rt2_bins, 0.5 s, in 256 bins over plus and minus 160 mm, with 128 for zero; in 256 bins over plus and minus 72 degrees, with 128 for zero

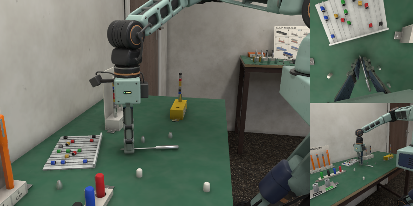R 492 57 21, 0 0 -100, 27 -96 0, 14. Base. Camera 298 717 340, 18 -94 -29, -98 -18 0

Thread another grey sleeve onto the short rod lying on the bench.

0 129 128 137 128 128 128 229 128 128 128
